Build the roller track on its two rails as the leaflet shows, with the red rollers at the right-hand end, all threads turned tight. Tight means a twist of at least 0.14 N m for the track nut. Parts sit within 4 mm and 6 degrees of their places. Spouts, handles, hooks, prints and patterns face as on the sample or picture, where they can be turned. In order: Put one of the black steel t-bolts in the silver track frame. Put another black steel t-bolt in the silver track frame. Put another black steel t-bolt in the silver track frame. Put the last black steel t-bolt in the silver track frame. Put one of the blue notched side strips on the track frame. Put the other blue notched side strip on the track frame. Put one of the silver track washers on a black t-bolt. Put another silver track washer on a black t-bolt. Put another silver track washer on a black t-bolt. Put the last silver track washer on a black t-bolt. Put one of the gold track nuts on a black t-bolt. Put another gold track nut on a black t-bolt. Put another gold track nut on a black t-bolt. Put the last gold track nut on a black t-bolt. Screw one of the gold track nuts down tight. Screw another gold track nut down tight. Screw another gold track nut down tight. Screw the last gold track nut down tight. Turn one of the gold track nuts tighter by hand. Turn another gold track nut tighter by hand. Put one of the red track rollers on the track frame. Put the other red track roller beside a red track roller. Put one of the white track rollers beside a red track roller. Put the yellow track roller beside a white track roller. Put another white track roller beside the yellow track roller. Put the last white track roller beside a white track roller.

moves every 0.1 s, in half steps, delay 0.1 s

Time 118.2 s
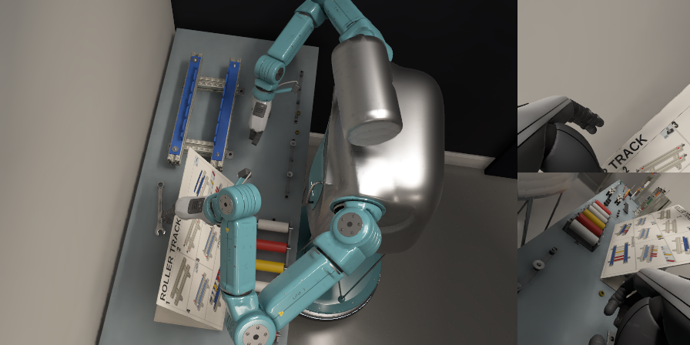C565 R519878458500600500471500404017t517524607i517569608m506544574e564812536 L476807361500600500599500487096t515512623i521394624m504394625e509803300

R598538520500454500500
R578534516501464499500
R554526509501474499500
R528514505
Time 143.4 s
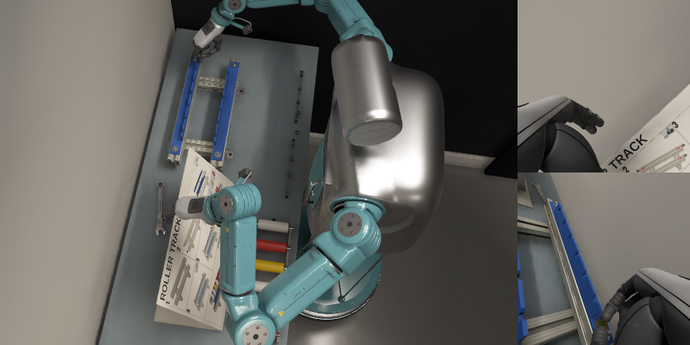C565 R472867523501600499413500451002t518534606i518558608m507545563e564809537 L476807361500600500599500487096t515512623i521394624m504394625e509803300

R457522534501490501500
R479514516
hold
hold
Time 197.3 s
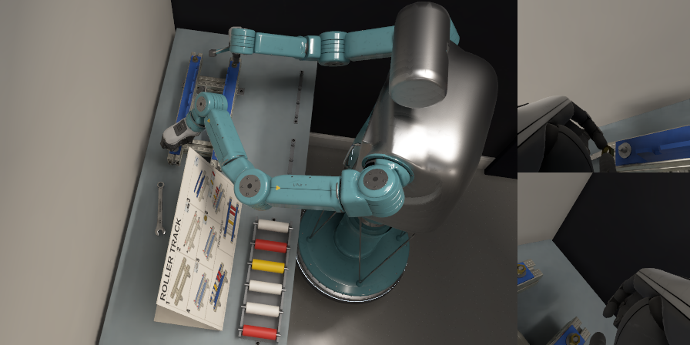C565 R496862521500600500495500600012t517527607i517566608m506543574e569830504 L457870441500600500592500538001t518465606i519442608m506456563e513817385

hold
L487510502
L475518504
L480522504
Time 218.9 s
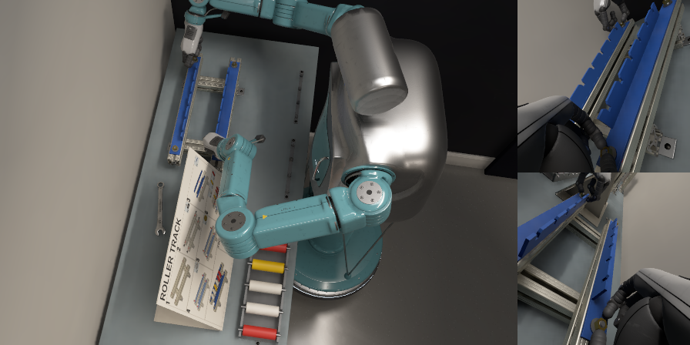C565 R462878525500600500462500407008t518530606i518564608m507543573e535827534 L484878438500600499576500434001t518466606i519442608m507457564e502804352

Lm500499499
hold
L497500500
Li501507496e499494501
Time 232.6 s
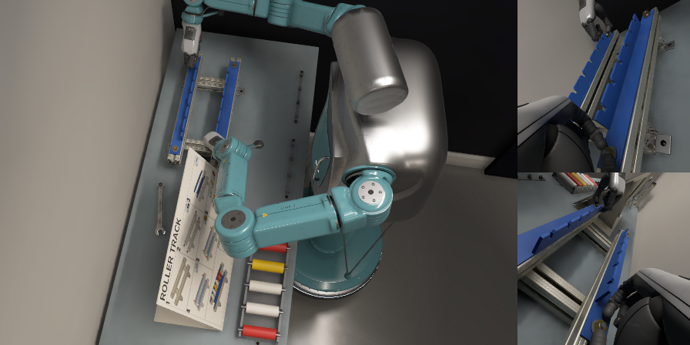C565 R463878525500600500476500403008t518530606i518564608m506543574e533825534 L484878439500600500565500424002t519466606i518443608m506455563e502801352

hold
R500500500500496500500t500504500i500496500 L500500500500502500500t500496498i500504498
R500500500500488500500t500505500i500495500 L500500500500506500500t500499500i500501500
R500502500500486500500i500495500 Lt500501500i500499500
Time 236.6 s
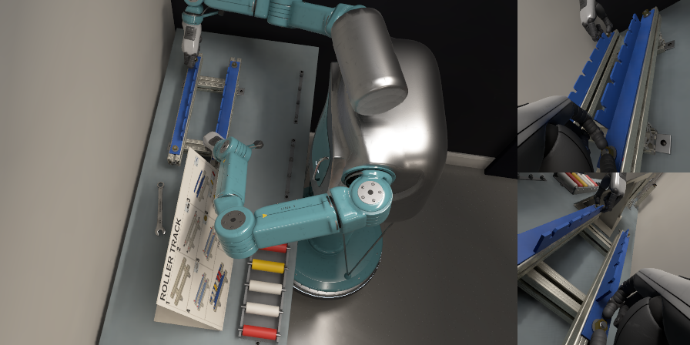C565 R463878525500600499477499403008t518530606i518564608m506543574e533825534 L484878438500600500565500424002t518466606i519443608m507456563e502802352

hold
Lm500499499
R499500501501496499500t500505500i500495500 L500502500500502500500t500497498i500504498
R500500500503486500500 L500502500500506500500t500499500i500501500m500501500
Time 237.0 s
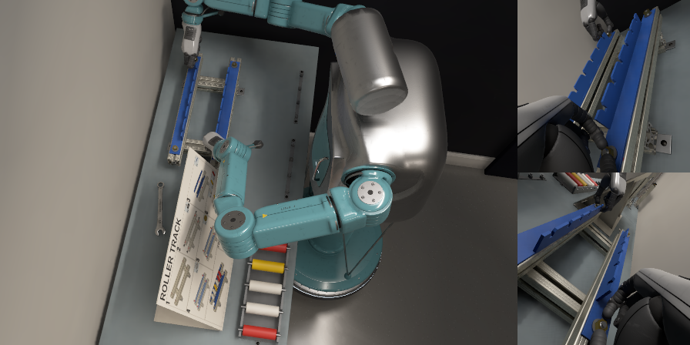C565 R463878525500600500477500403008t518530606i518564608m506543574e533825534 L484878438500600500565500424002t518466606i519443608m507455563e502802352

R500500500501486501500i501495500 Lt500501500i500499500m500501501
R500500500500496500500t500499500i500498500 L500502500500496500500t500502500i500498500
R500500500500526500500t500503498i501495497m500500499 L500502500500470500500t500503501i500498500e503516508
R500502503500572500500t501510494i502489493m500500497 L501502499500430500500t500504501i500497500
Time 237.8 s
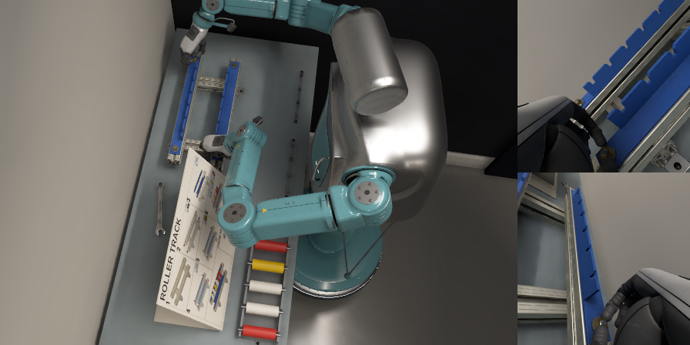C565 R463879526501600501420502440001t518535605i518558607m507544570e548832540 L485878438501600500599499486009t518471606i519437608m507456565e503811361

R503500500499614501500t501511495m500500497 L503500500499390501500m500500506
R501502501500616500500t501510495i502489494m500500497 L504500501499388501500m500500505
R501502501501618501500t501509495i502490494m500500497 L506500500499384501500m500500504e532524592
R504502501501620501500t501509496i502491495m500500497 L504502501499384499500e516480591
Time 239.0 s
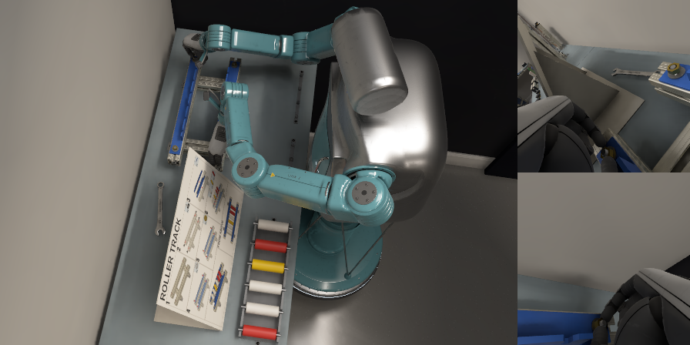C565 R464878526500600500430500571002t518534606i518558608m507545563e551850518 L486878438500600500529500596005t517468607i518439608m507456574e511817395

R500500500500500500500t500498500i500502500 L497500500500498500500t500500499i500501499
R497502500500478500500t500497501i500502500 L499502499500520500500t501497497i501505497m500500499
R497502500500436500500t500497501i500503500 L497502497500562500500t501490494i502510493m500500497
R497502500500402500500t500497501i500503500 L497500497500598500500t502486492i503513492e480512430
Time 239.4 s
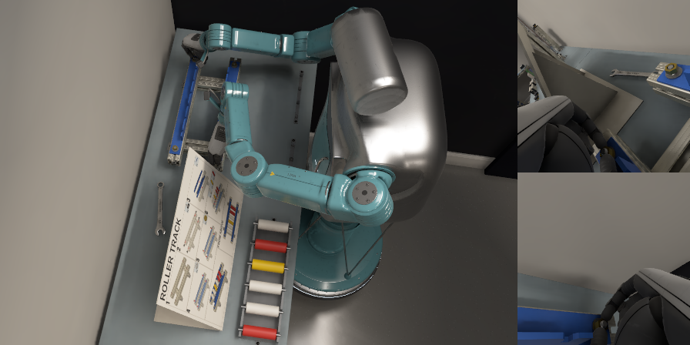C565 R463878526500600500427500568005t517532606i518560608m507545563e552850519 L486878438500600500531500595002t518467606i519441607m507456574e510816395

R499500499500388500500t500498500i500503500 L497500497500614500500t501487494i502511494m500500497e485528410
R499500499499384499500t500498499i500501500e513450572 L496500499500616500500i502512494m500500497
R499500499499384499500t500500499i500501500m500499503 L496500499500616500500m500500497e478486403
R497498500499386501500t500501500m500499506 L496500502500616500500t501488494i502511494m500500497
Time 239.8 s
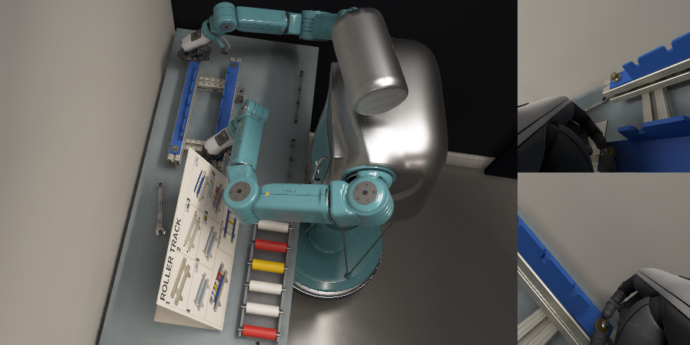C565 R463879526502600501400502498009t517529606i518563608m507545563e557842534 L485878438500600500589500546001t518466606i519442607m507456570e506817378

R497498500499386501500 L496500502501616499500t501489494i502510494m500500497
R496498499497384500500m500500506 L496502502501616499500t501490495i502509495m500500497e487448411
R496500499497384500500m500500505 L496502502501618499500t501491495m500500497
R498498496499398501500i499500500m500500504 L496500502500602500500t501492496i502508496e491442451
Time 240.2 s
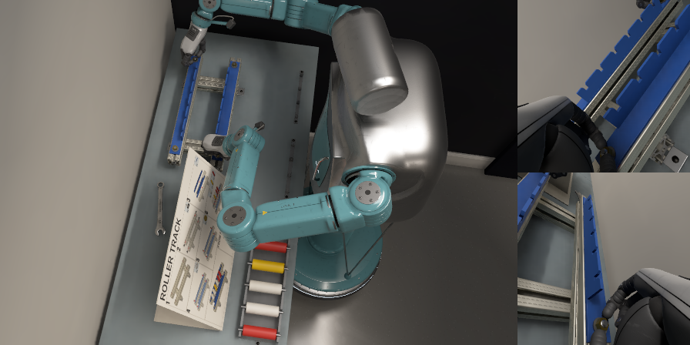C565 R463879526501600501443501418008t518530606i518563608m507544570e546832538 L484878438500600499588500453001t518466606i519442608m507456565e503810358

R500498497499440501500m500500503 L497500500503558500500m500499498
L497498500503520500500i501507496
hold
L499500501
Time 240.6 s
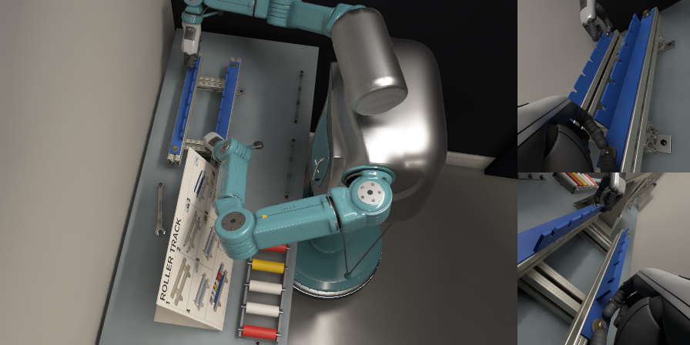C565 R463878525500600500477500403008t518530606i518564608m507544574e532825533 L484878438500600500565500424002t518466606i519443608m507455563e502802352

R500500500
hold
hold
R499502501500488500500t500501500i500499500 L500500500500504500500t500493497i500506497
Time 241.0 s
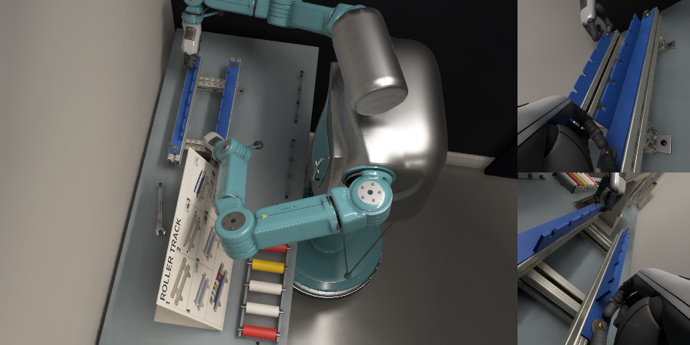C565 R463878525500600500477500403008t518530606i518564608m507544574e533825534 L484878438500600500565500424002t518466606i519443608m507455563e502802352

R500500500500478500500t500505500i501495500 L500500500500508500500t500497499i500503499
R500500500501488499500 L499500499499500499500t500501500i501500500
R500500500501510499500i501495500 L499500499499484499500i500499500
R499502501501552501500t500499500i500499500 L501502501500448500500t500502500i500498500
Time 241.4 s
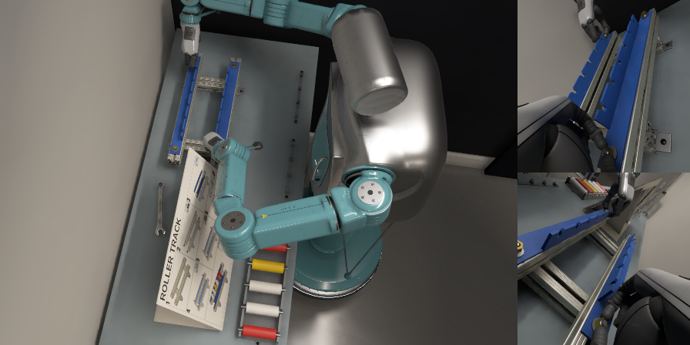C565 R462878525500600501484501401003t518534606i518560608m507544574e530823532 L484878438500600500565500424003t518467607i519442608m507455563e502801352

R500502503501590501500t500501498i500496498m500500499 L503502500500412500500t500503501i500497500e507550537
R503502503500610500500t501502498m500500497e606552533 L504500498500394500500t500504501i500496499
R501500501499614501500t501505498i501495498 L501500499499390501500t500502500i500496500m500500501
R501500499499614501500t501505498i501495498m500500497e575552490 L501500499499390501500t500500499i499497500m500501505e516548586
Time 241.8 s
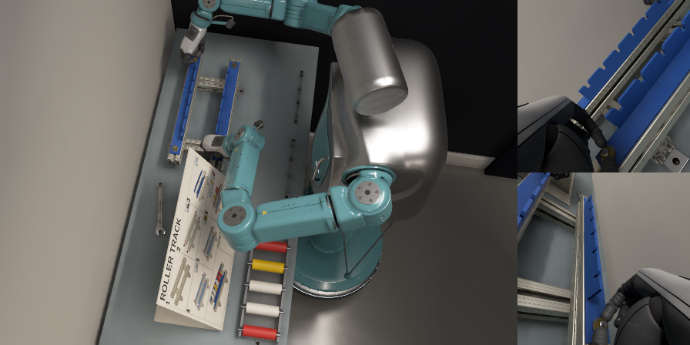C565 R463879526501600501428502431002t517534606i518558607m507544572e545832538 L485878438501600500597499476008t518470607i519438607m507455563e503810359

R503500500499614501500t501506498i501494498m500500497e552558464 L503500500499390501500m500500506
R503500500499616501500t501507497i501493497m500500497 L503500500499388501500m500500506
R503502500500618500500m500500497 L504500501499386501500m499500506
R503502500501620501500t501508496i501492496 L506502500500386500500e525502591
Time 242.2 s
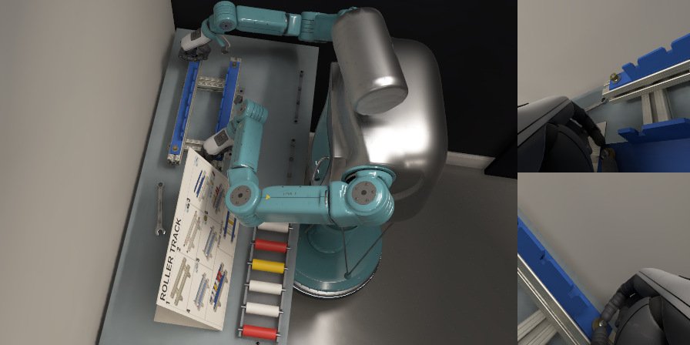C565 R463878525501600500400501497002t517534606i518558608m507544569e557842533 L485878438500600500589500545009t518470606i518436608m507456569e507820377

R503502500501620501500t501509496m500500498 L506502500500388500500e507462586
R501500499500586500500i502491495m500501498 L501498501499420501500e502460562
R501500499501538499500m500500497 L501498501499464501500
R500500500t501508496m500500497 L500498500m500500501
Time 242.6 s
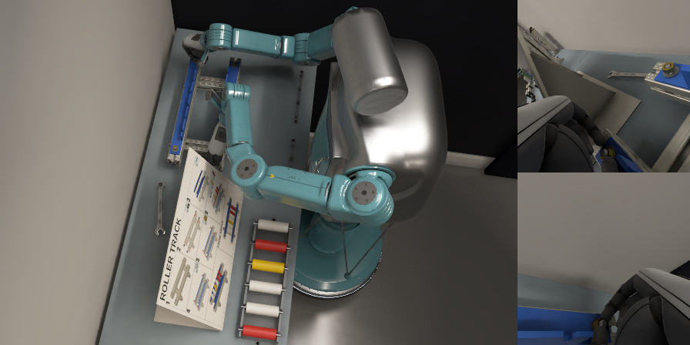C565 R464878526500600499429501570002t518534606i518558608m507544566e552850518 L486878438500600500532500595009t518470606i518436608m506456573e510817394

Ri501492495m500501498
Rt501507497i501493496 L499500501500500500500t500499500i500501500
R500500500500504500500t500503499i500497499m500500501 L499500501500490500500t499495500i500505500
R499500501500508500500t500499500i501500500m500499501 L501500501501478499500e502492515
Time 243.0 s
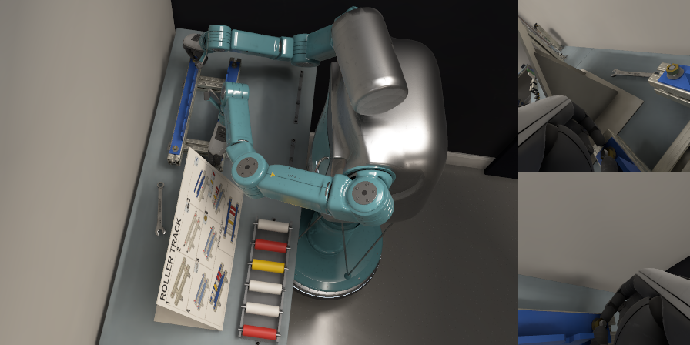C565 R464878526500600500430500571002t518534606i518558608m507545563e551850517 L485878438500600500530500596008t518469606i518436608m506456574e511817394

R499500501500502500500i500501500 Lt500496500i501505500
R500502500500492500500t500498500i500502500 L499500499500500500500t500499500i500504500
R500502500500458500500t500497501i500503500 L499502499500540500500t501498498i501504498
R499502501500416497500t500496500i500504500 L497502497500586500500t501492495i502509494m500500497e478502444
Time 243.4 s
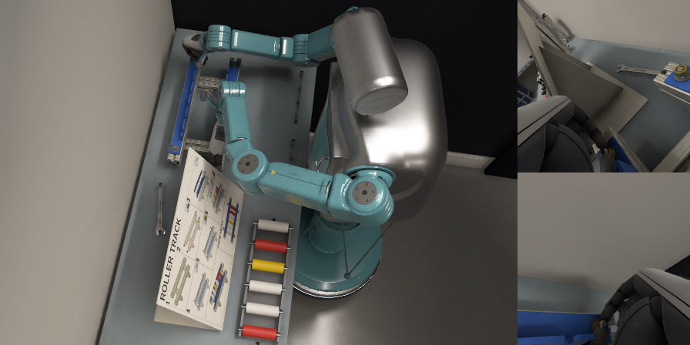C565 R464878526500600500427500569004t518532606i518559608m507544564e551851517 L486878438500600500525500597002t517466607i518441608m506456574e511815396

R497500500500392497500t500498500i500504500 L497502497500612500500t502487492i503513491e477514422
R497500500500386500500t500500499m500500501 L496500499500618500500t501488494i502511493m500500497e485526407
R497500497499384501500t500501500i499502500m500499505e504450566 L496500499500618500500t501487494i502513494m500500497
R496498499497384500500i499501500m500500506 L494500500500618500500t501488494i502512494m500500497
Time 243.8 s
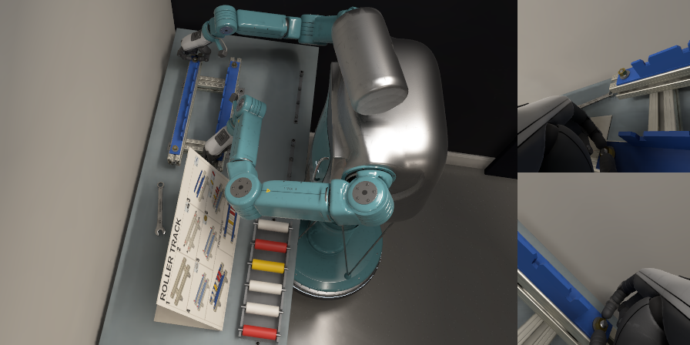C565 R463879526502600501400502499009t518530606i519563608m507544565e557844532 L485878438501600500587499548001t518466606i519442607m506456570e507818381

R497498500497384500500m500500506 L496500502500618500500t501489494i502511494m500500497
R497498500499386501500m499500504 L496500502500620500500t501490495i502510494m500500497
R497500497499386501500m499500503 L496502502500620500500t501491496i502509495m500500497e488446416
R498500496497386500500m500500502 L496500502501618499500t501492496i502508495m500500497
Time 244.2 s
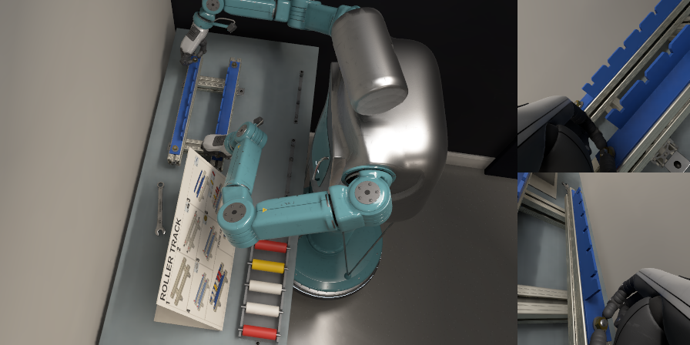C565 R463879525501600501434502425008t518530606i518564608m506543572e548834538 L485878438500600499593500463001t518466606i518442608m506456566e503811361

R498496496499418501500i500499500m500500502 L496500502501584499500m500500497
R499496499500462500500 L496500502503536500500i501507496m500499498
Lt500493496
hold
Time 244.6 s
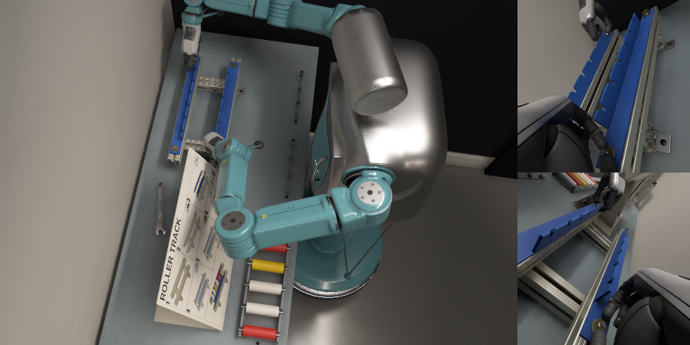C565 R462878525500600500477500403008t518530607i518564608m506543574e533826533 L484878438499600500565500424002t518466606i519442608m506456563e502802352

hold
R500502500
hold
R500504500
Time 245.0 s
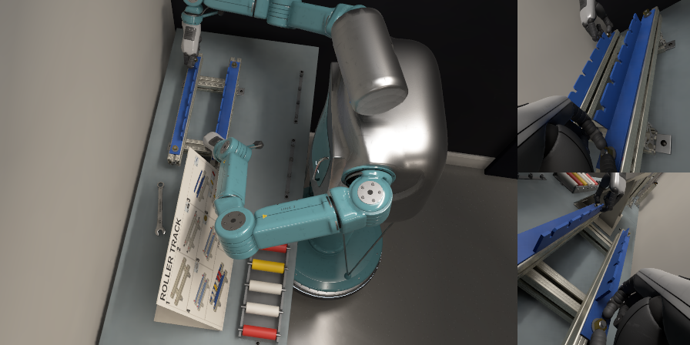C565 R463878525500600500477501403008t518530607i518564608m506543574e532825533 L484878439500600500565500424002t518466606i518442608m506455563e502802352

hold
hold
hold
R500498500500484500500t500504500i501496500 L499500499500504500500t500495498i501505498
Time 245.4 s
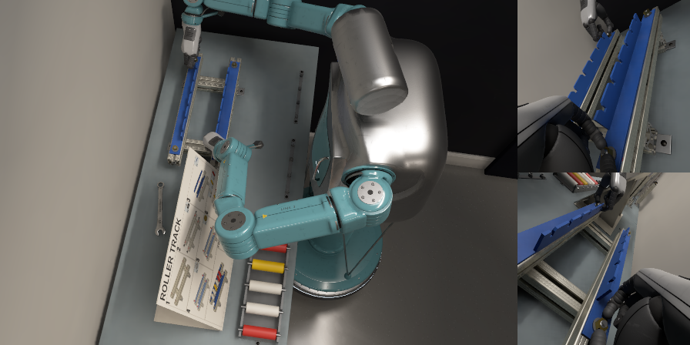C565 R463879525500600501477501403008t518530607i518564608m506543574e532826533 L484878439500600500565500424002t518466606i518442608m506455563e502802352

R500498500499470501500t500505500i501495500 L500500500500506500500t500499500i500501500e497486503
R499498499499482501500i501495500 L500500500500500500500t500501500i500499500e497492503
R500500500500506500500i500496500 L500500500499484499500t500502500i500498500
R500502503501546499500t501503497i501494496m500500499 L501502499499446499500t500503500i500497500
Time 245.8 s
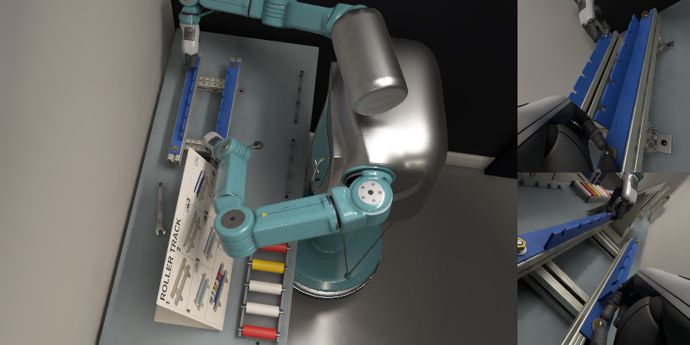C565 R462878525500600500489500401003t518534607i519560608m506543574e528823531 L484878439499600500564500423003t518467606i518442608m506455563e501801352

R499502504501582499500t501510494i502488493m500500497 L501502499500408500500t500503500i500497500e508554538
R502500504500598500500t502514491i503486490 L503500500500390500500t500503500
R503500503499602501500t502513493i503487492m500500497e594546522 L503498500500386500500t500501500i499497500m500501504e511552582
R503500503499602501500i503486492m500500497 L504500498499384501500m500501505
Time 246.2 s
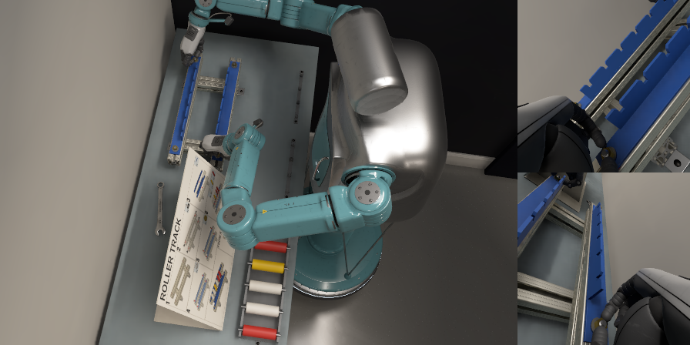C565 R462879525501600501436501423002t518534606i518559608m506543571e543831537 L484878438501600500598499480008t518470606i518438608m506455563e503810359

R504500501500602500500t501512494i503487493m500500497 L504500498499384501500t500499500m500500506e526546595
R503500500500602500500m500500497e546538483 L506500500499384501500m500500506
R503500500501602501500t501511494m500500497 L504500501499384501500m500500506e533530594
R503500500501602501500t501510495i497489494m500500497 L506502500499384499500m500501504e522492591
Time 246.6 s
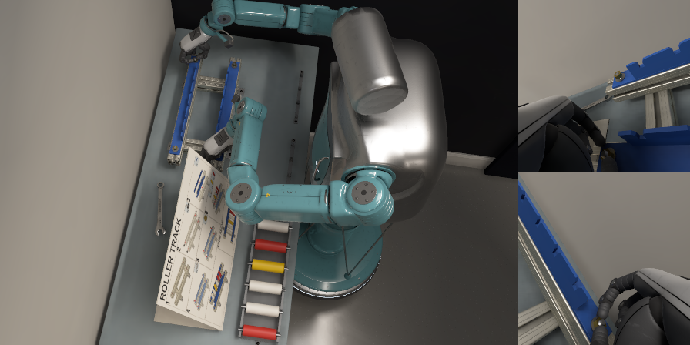C565 R463878526501600500401501487001t518535606i525557608m506543568e556839537 L485878438500600501580499560008t518470606i518436608m506456571e507820378

R503500500501602501500i495490494m500500497 L504500501499394499500m500500502e511462582
R501500501501602501500t502509496i496491495m500500497 L501498501499432501500m500500501
R501500499500596500500t502508496i499491495m500501498
R501500499500562500500t502508496i501493496
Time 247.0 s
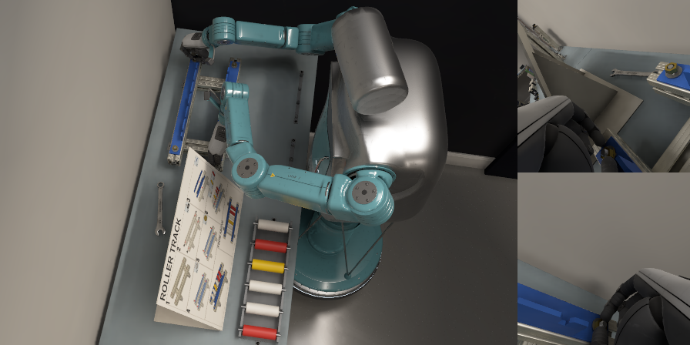C565 R464878526500600499418501557001t518534606i519558608m506543564e555847525 L486878438500600500530500595008t518470606i518436608m506457574e511817394

R500500500503524500500t502507496m500501499
Rt501506497
Ri501494497
hold
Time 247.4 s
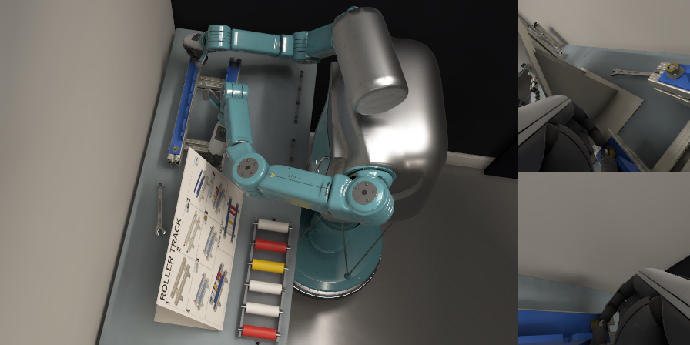C565 R464878526500600500430500571002t518534606i518557608m506545563e551850519 L486878438500600500530500595008t518470606i518436608m506457574e511817394

hold
R499500499
hold
hold
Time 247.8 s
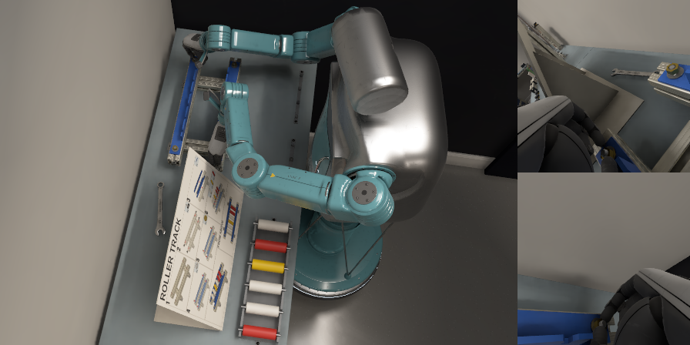C565 R464878526500600500430500571002t518534606i518557608m506545563e551849519 L486878438500600500530500595008t518470606i518436608m506457574e511817394

hold
R500500500500504500500t501503499i501497499 L500500500500492500500t500495500i501505500e497492506
R500500500500506500500t501500500i500499500 L500500500500488500500e498490511
R499500499500500500500t500499500i500501500 L500498500500496500500i501506500
R500500500500484500500t500498500i500502500 L500500500500512500500t500501500i500501499
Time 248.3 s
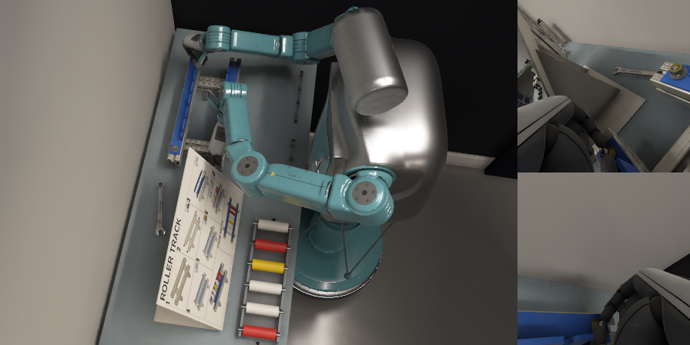C565 R464878526500600500431500572002t518534606i519558608m506545563e551850518 L486878438500600500527500596005t518468606i518438608m506457574e511816395

R499500501500446500500t500497501i500503500 L499502499500552500500t500498498i500504497m500500499
R497502500499408499500t500496501i500503500 L497502500500594500500t501492495i502509494m500500497e479508437
R497500500499388499500t499497500i499503500 L497500500500614500500t502486492i503513492e483524416
R499500499500384500500t500499499i499503499m500500501 L497500500500614500500t501487493i502512493m500500497e484514409
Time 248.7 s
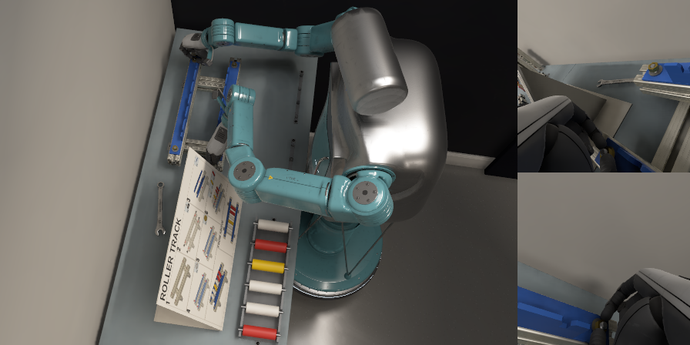C565 R463878526501600500410501543007t518530607i518561608m506545563e555847526 L485878438500600500559500581002t518466606i519442607m506457573e508816388

R499498499499388501500t500501499m500499505 L497500500500612500500t501486493i502513493m500500497
R497498500497390500500m500500506e473452538 L496500502500612500500t501488494i502512494m500500497
R497500500497388500500m500500506 L496500502500614500500m500500497
R496500499497386500500m500500506 L496500502500614500500t502489494i500510494m500500497
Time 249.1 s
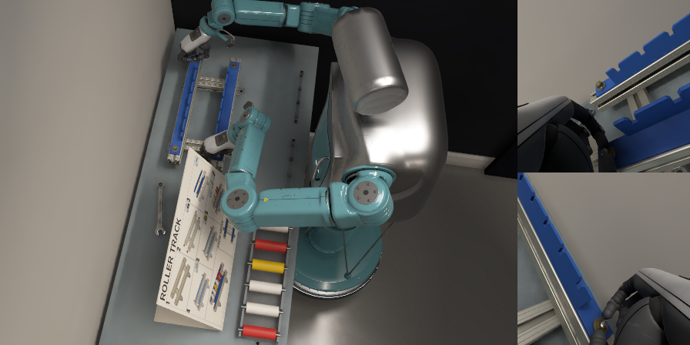C565 R463878525501600501407502463009t518530606i518563608m506544567e555836539 L485878438500600500599500510001t517466606i520442608m506457569e504814370

R497498497499386501500m500499505 L497500500501616499500t502490495i502509495m500500497
R498498496499390501500m500500502 L496500502501612499500t501491495m500500497e492444441
R500498497499426501500m500500502 L496500502501572499500i502508496
R500498500500470500500 L496500502501528499500m500499498
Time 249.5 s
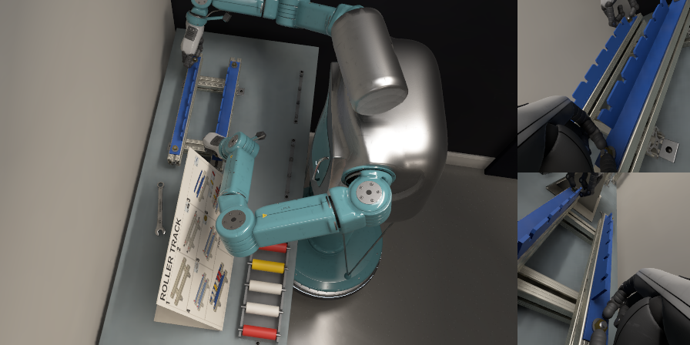C565 R462878525500600500464500407008t518530606i518564608m506543573e536827535 L485878439500600499574500433001t518466606i519442608m506457565e502804353

Lt501492496
Li500507497m500499499
Lm500499499
Lt500493496i500506497
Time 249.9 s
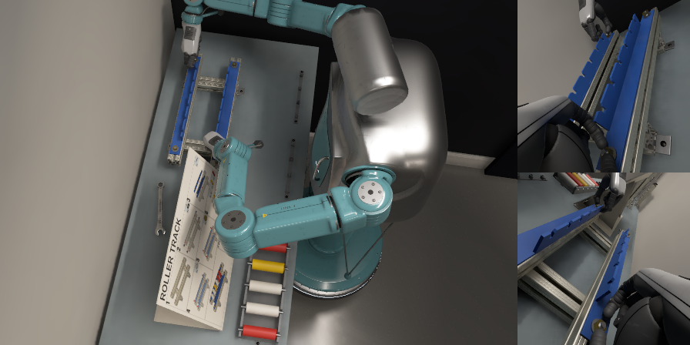C565 R463878525500600500477500403008t518530606i518564608m506543574e532825534 L484878439500600500565500424002t518466606i520443608m506456563e502802352

hold
R500502503
hold
Lt500494496i501505497
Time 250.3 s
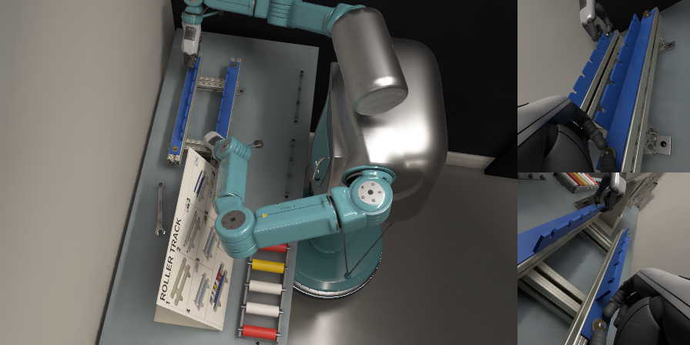C565 R463878525500600500477500403008t518530606i518564608m506543574e532825533 L484878439500600500565500424002t518466606i518443608m506455562e502802352

L499500499
hold
R500500500500496500500t500505500i501495500 Lt500497498i500503498
R499500499500486500500 L499500499500506500500t500499500i500501500
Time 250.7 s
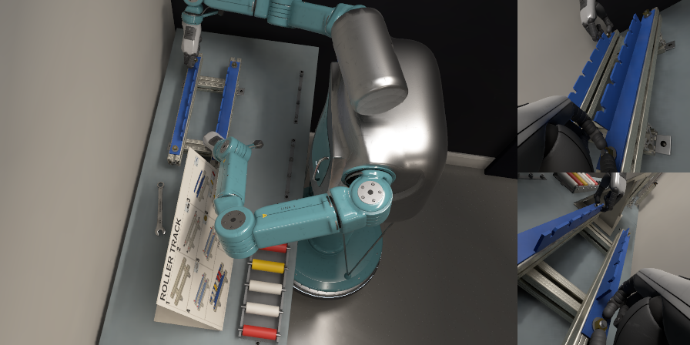C565 R463878525500600500477500403008t518530606i518564608m506543574e532825534 L484878439500600500565500424002t518466606i518442608m506455562e502802352

R500500497500486500500i501495500 Lt500501500i500499500
R499500499500496500500i500496500 L499500499500496500500t500502500i500498500
R500502500500526500500t500502498i500495498m500500499 L501502499500470500500t500503500i500497500
R500502503500570500500t501509495i502490494m500500497 L503502500500432500500t500503500i500497500e505542524
